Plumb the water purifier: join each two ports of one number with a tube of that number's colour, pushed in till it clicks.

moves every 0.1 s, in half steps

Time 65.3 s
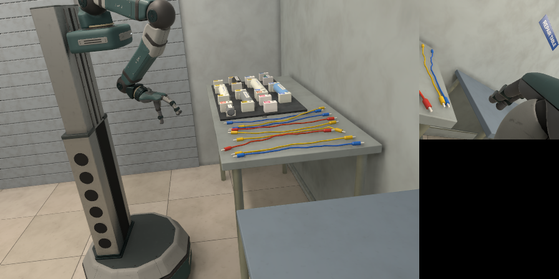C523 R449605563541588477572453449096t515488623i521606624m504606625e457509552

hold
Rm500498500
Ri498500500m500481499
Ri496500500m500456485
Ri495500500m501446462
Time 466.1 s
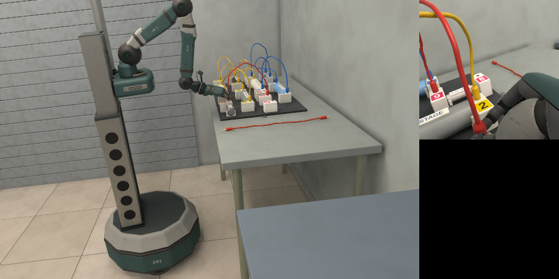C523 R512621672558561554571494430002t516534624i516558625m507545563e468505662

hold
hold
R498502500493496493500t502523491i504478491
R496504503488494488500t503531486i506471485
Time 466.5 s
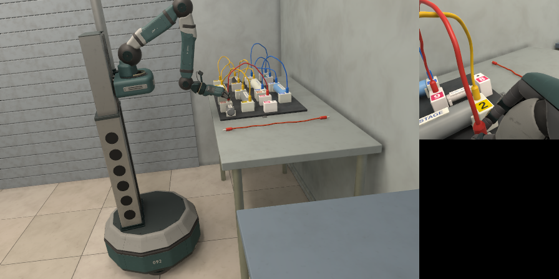C523 R512622672558561553572492431002t516534624i516558625m507545563e468506662

R496508503491494491500
R498512502495498497500i506470485
R500514500
R500518500
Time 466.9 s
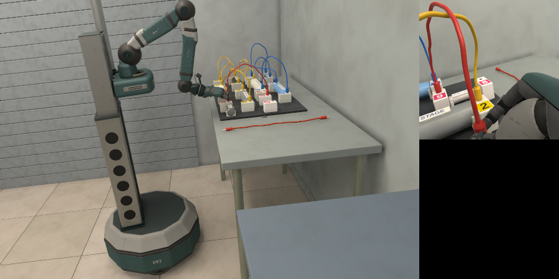C523 R512623672560561552573486433001t517535624i516558625m507545563e470510662

R500520500
R500522500
hold
hold
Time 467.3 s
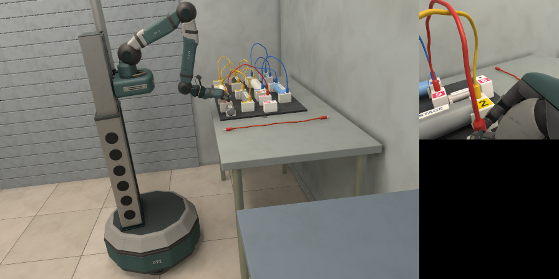C523 R512624672560560552572485433000t519536624i516558626m507545563e472512662

R500514502
hold
R500512502
R500504500
R500496500
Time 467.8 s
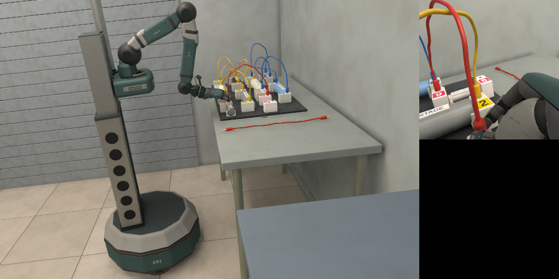C523 R511624672560561552573486433000t519536623i516559626m507545563e471512662

hold
R500498500t500522491i504476489
Rt501508497i502491497
Rt501499500i500501500
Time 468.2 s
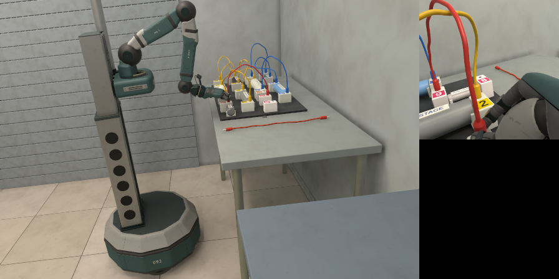C523 R511624672560561552573486433001t518536624i517559626m507545563e471511662

Rt501497500i499503500
Rt500496500i499504500
Rt499491500i499508499m500499505
Rt497493500i499506499m500499504
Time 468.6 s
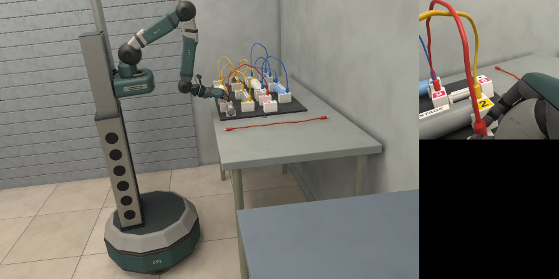C523 R511624672560561552573486433009t518530624i516564626m507544564e471511662

Rm499499507
hold
Ri500499500m500501504
Rm500500502
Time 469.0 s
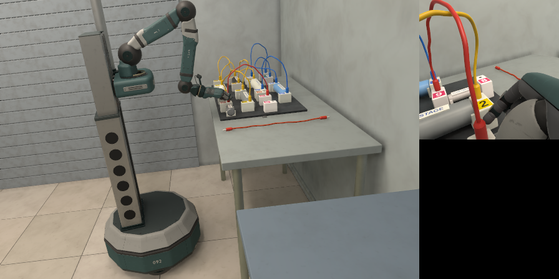C523 R511624672560561552573486433015t516526624i515568625m506543571e471511662

Rm500500502
Rm500500502
Rm500500502
hold
R498498498m500500501
R485488484496502503500
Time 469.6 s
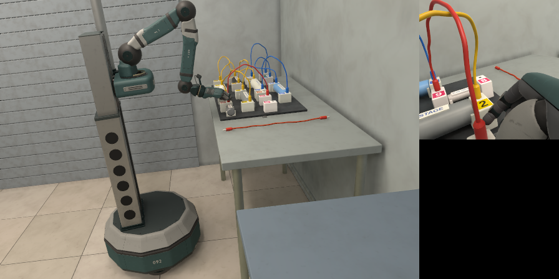C523 R511623671560561552573486433014t516526624i515567625m506543574e471511662

R475476470489502508500t499499500i500501500
R480468463477498520500t500504499i501495499
R490468461465490532500t500501500i500499500
R494468461460482539500t501507499i501493499m500500499
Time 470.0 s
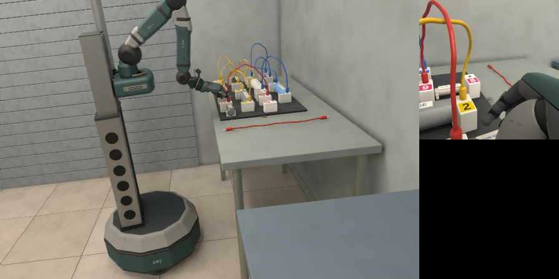C523 R507618663547579541577486438012t516528623i516565625m506543574e462497658

R489470459460478541500t501515497i502486496m500500497
R485472460462476543500t499497501i499502501m500500501
R483474458464472542500t499494502
R485476460469470544500
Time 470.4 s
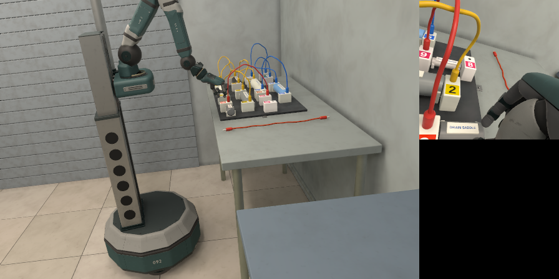C523 R503613655516596523590496456010t515529624i515565625m506543574e444482656

R487480459472468543500
R489486459475466545500i500501500
R489488457479462544500
R491490457483460543500
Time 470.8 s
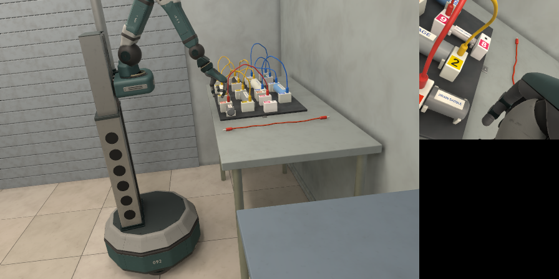C523 R500610646482598506596519478012t515527625i515566626m506543575e437477654

R489494457487458543500
R489498457491456542500
R487498458495456541500
R487500458498456541500
